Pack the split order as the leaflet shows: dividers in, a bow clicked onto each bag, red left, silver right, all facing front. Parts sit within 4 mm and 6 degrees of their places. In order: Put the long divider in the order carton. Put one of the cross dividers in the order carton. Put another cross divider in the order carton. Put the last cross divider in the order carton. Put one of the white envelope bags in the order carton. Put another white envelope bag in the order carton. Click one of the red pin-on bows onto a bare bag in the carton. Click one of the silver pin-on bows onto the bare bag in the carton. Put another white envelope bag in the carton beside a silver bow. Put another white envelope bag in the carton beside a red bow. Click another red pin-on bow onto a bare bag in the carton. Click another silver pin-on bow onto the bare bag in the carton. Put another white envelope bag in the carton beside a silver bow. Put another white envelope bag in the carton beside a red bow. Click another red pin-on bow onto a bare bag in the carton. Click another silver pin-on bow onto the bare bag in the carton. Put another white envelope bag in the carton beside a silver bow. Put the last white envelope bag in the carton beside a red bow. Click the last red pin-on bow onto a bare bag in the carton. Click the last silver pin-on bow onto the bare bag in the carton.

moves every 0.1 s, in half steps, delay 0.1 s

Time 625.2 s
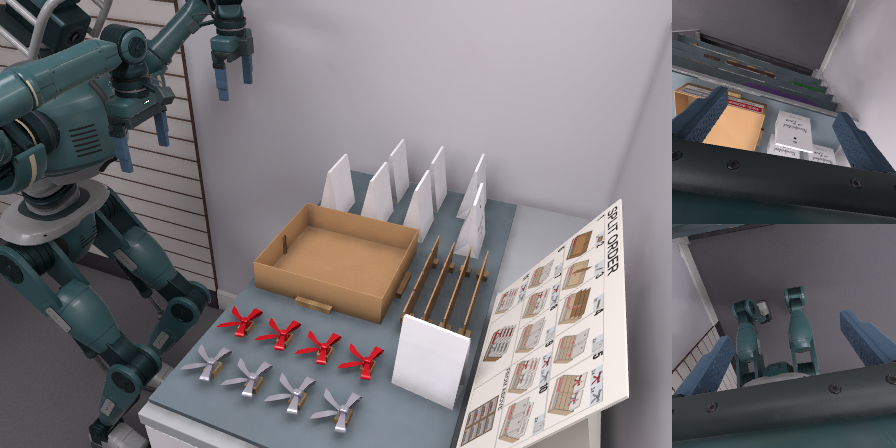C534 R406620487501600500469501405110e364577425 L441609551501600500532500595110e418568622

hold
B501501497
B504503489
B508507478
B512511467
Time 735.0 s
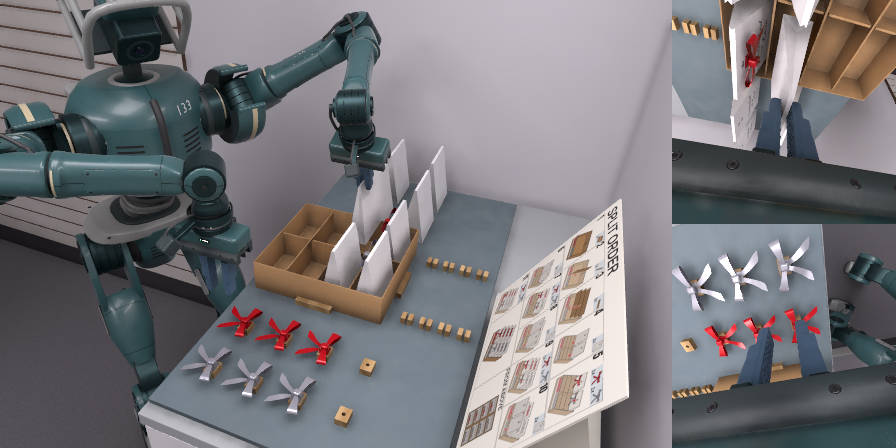C534 R452649423501600501408501538025e377590413 L514640496516593534408501539008e510577552

L500530500
L500546500
L500560500e518534494
L500560500e519538493
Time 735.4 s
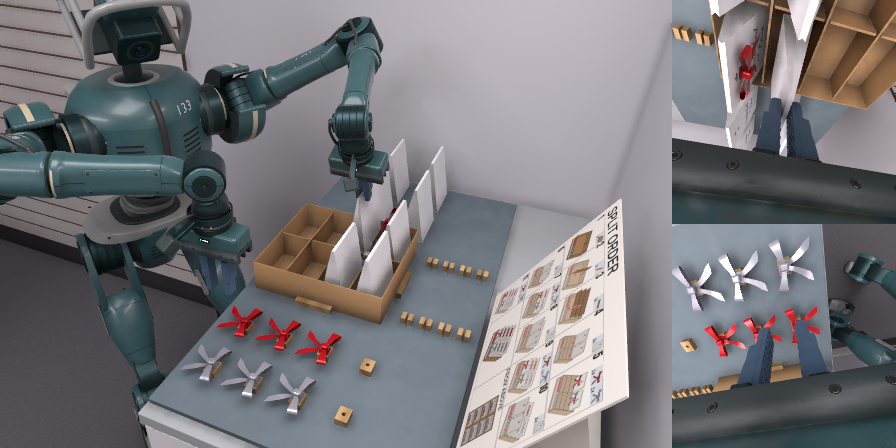C534 R452649423501600501408501538025e377590413 L514648496516592535408501539008e511580550

L500552500e517536496
L500536500e513530498
L499522502500500500518e508522499
Le504510501
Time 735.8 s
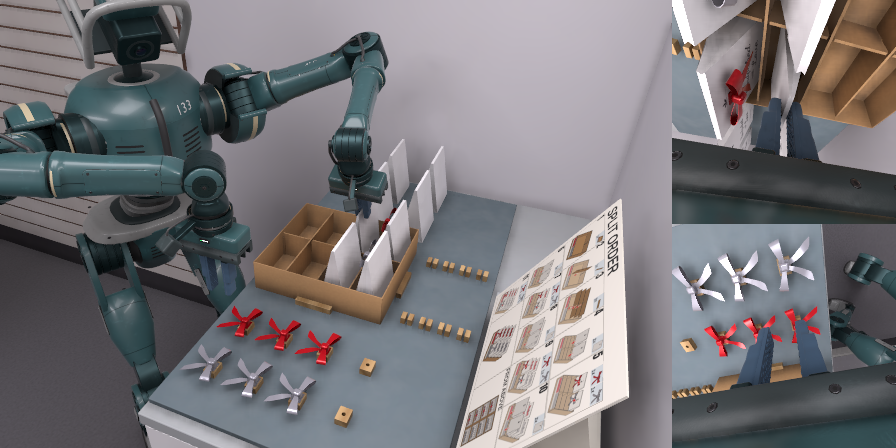C534 R452649423501600501408501538025e377590413 L514658496516592535408501539008e515587549

L500502500
hold
hold
hold
L500484500
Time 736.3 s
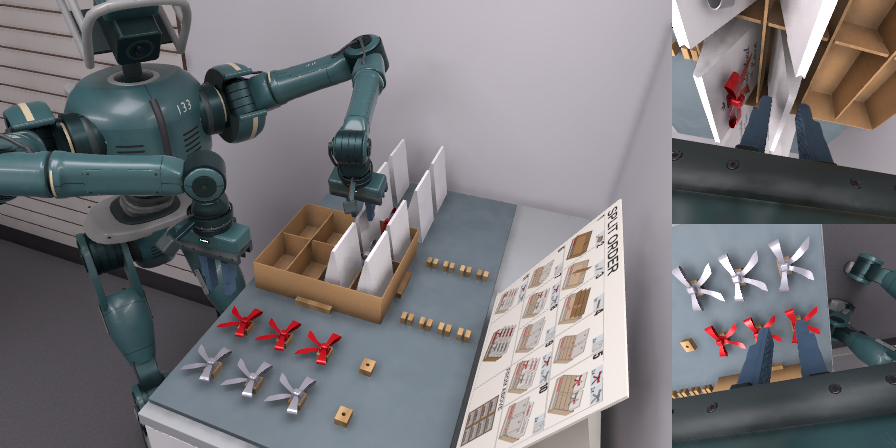C534 R452649423501600501408501538025e377590413 L514659496516592535408501539026e515589549

L500468500498502499500
L500454497
L500450500
L500466500
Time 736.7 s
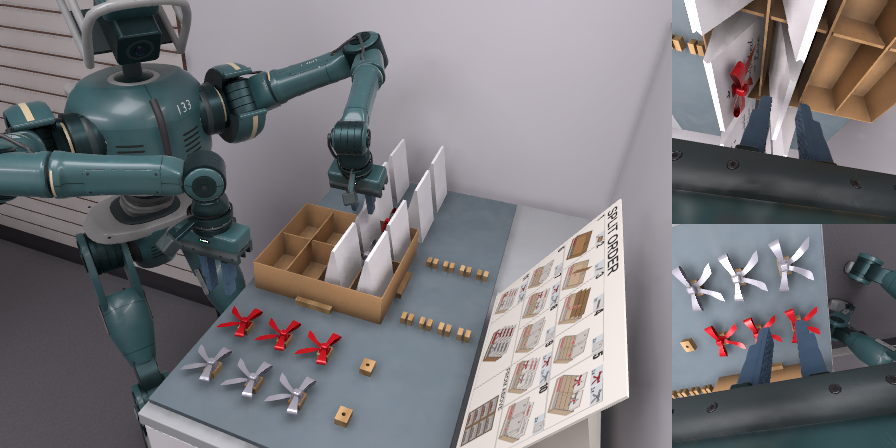C534 R452649423501600501408501538025e377590413 L514653496517592535408502540026e515587550

hold
hold
L500500500
B500500501
B499499509
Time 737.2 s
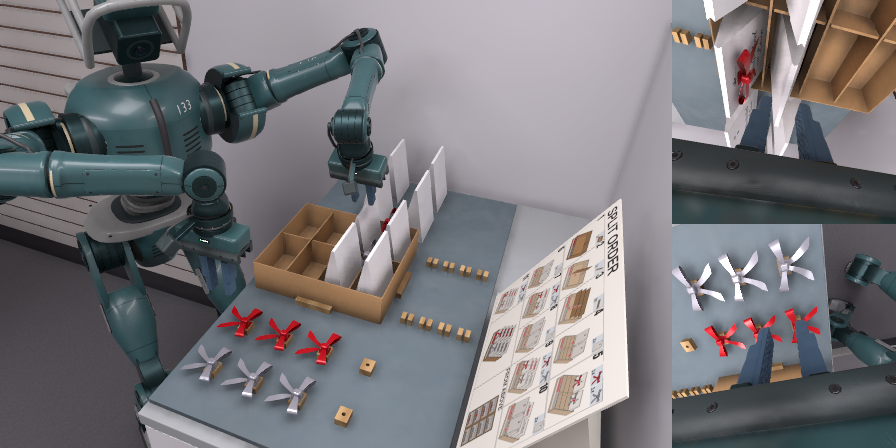C534 R452649423501600501408501538025e377590413 L514649496517592535408501540026e514586551

B496499524
B493498541
B491497555
B490496564
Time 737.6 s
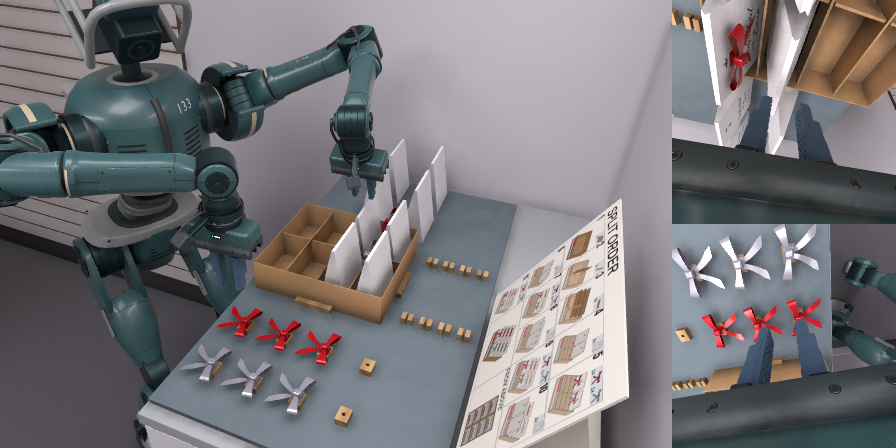C534 R457649428501600501405501532025e383590413 L515649505514592536406501534026e511586560

B489496569
B488496570
B489496565
B491497556
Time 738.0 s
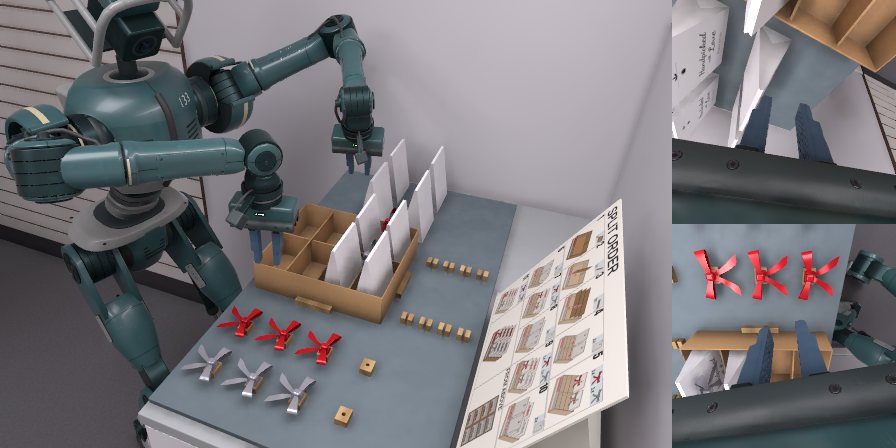C534 R471649446501600501401501513025e401590416 L512649532507592538401501515026e498586585

B494498542
L501500498 B496499526
hold
hold
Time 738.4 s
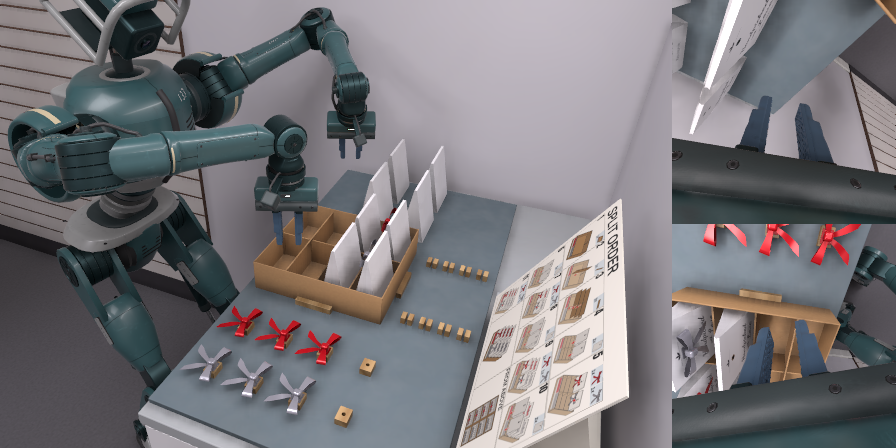C534 R478649459501600501400501500025e413590420 L508649550502592538400501502026e487586601

hold
hold
hold
hold
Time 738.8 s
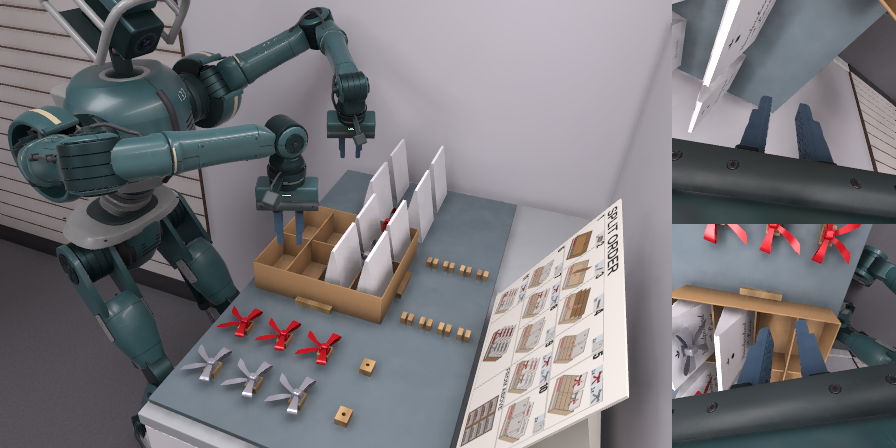C534 R478649459501600502400501500025e413590420 L508649550502592538400501502026e487586601

R505496497500502500500 L506500487494504500500
R509496492500504500500 L513500466487508502500
R518506476500510500500 L522502434475514505500
R526522457500516500500 L530504407465520507500
R536542436500522500500 L535504385458524509500
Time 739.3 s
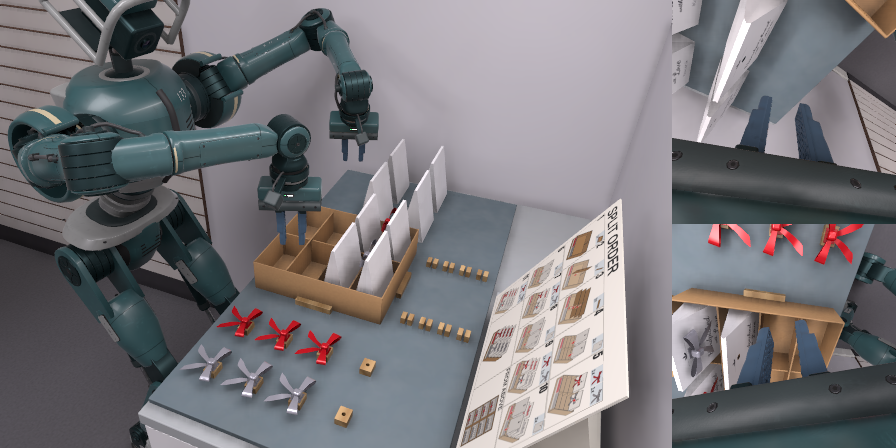C534 R481650455501600502400501505025e413591421 L511649540502597526400500509026e489587597

R541560422498526499500 L537504371454526511500
R543570413497528500500 L538502367451526511500
R543572413499528502500 L536502372452524509474e519524450
R538568422500524500500 L529502396459520507500
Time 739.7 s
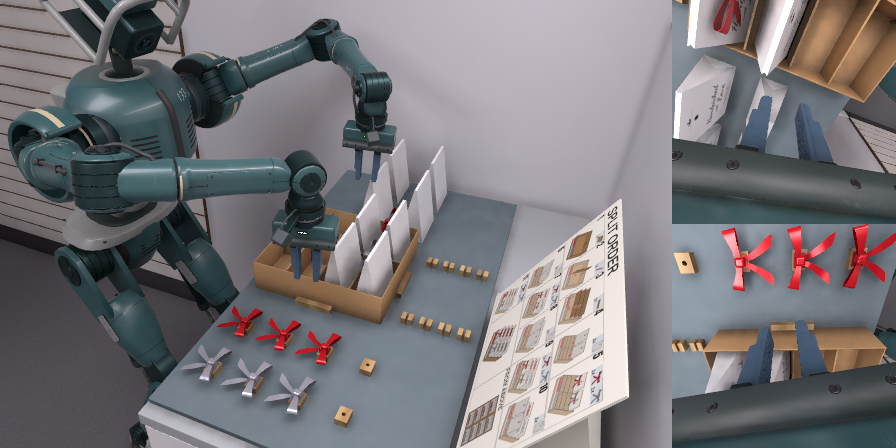C534 R488660441501600501402501521025e416598420 L517649517497600498403497526026e492591589

R533566434498522499500 L521502420469516505500
R525554453498516499500 L512504452482510503500
R515542471498510499500 L505504478492504501500
R506522487
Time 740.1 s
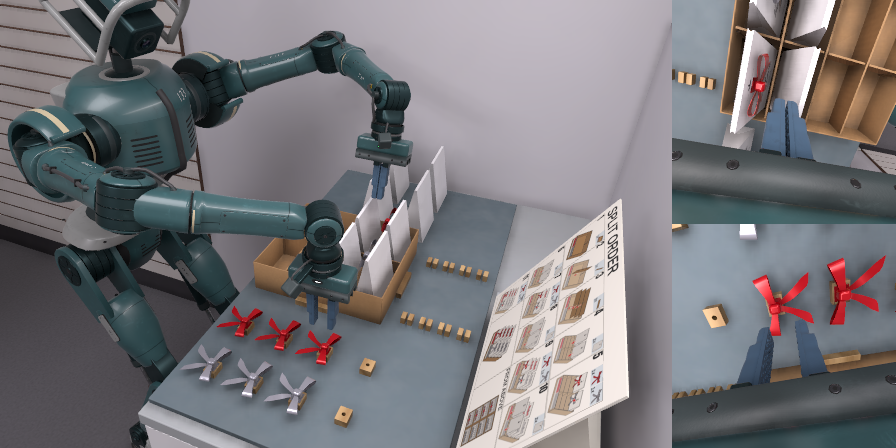C534 R495674427500600501407500537025e421608423 L522650500491597477407500538000e495595581

hold
R500500500
hold
hold
R500506500
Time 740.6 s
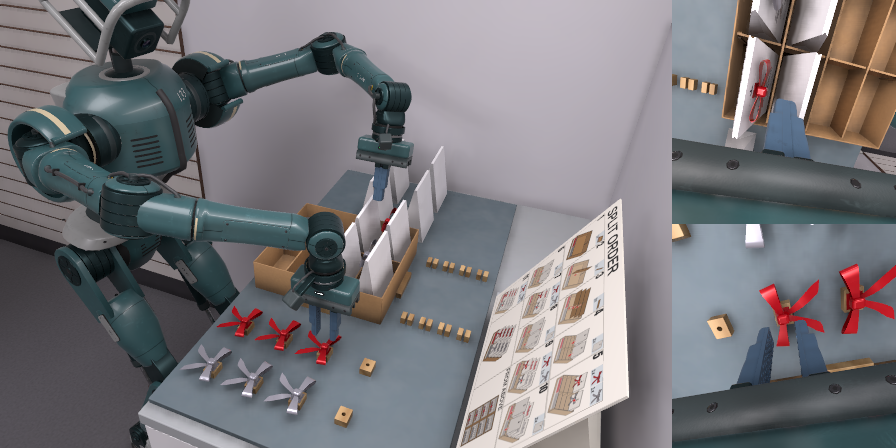C534 R496677425501600500408501538025e421609423 L522650499491597476407500538000e495595581

R501514498
R500522497499500502500
R498522499
R500520500
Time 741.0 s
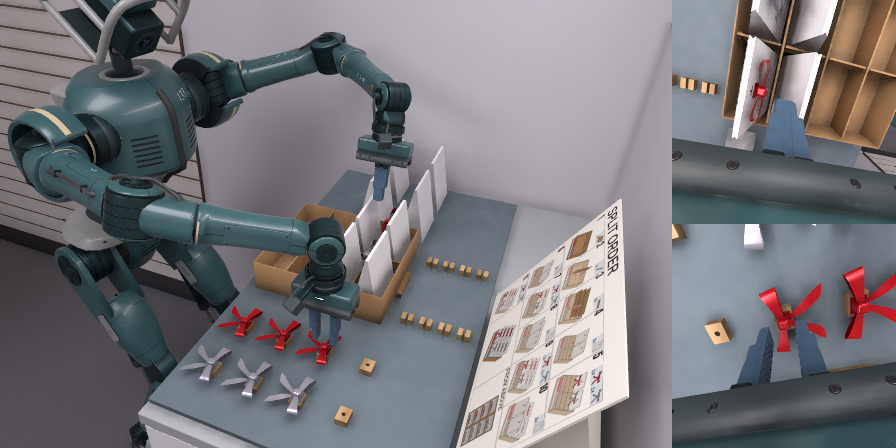C534 R496680425500600500408500538025e422611423 L522650499491597476407500538000e495595581

R500518500
R500522500
R500522500
R500514500
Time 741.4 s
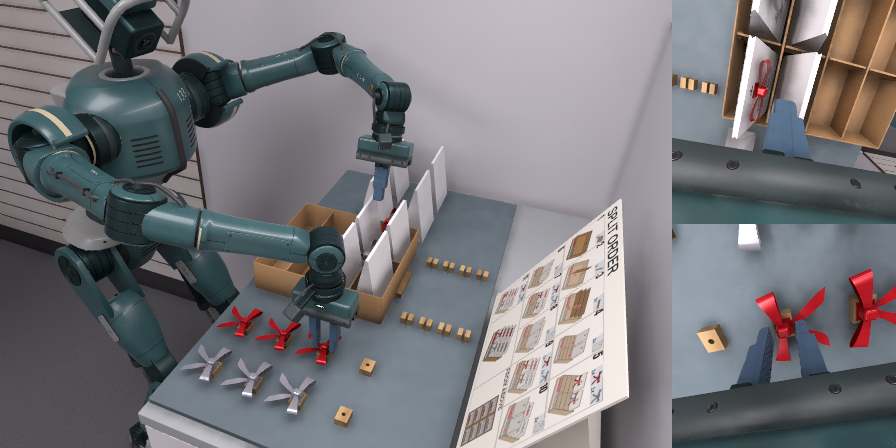C534 R496685425500600500408500538025e422613424 L522650499491597476407500538000e495595581

hold
R500500500
R500500500500500500483
hold
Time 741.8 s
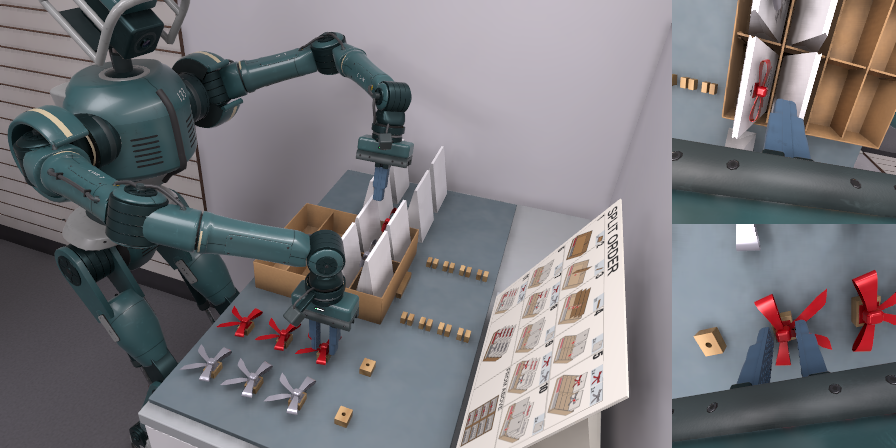C534 R496686425500600500408501538024e422614424 L522650499491597476407500538000e495595581

hold
hold
hold
hold
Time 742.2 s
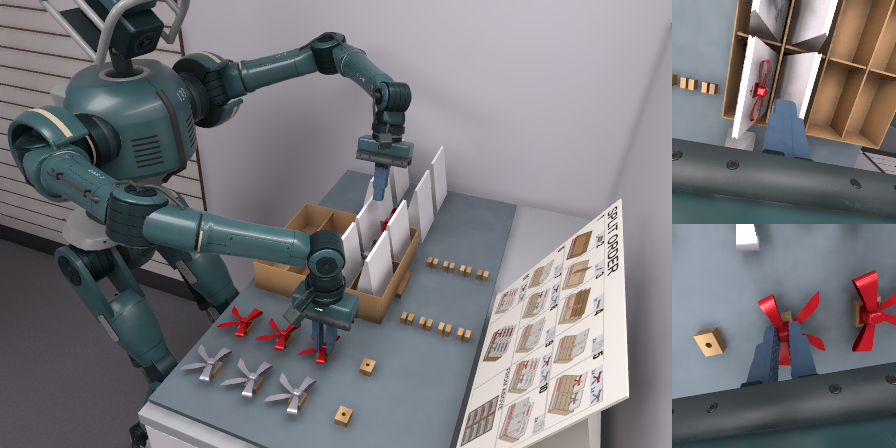C534 R496686425500600500408500538012e422614424 L522650499491597476407500538000e495595581

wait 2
R500500500500500500496
R500498500500500500504
R500494500 L501504498
R500486500 L500508497
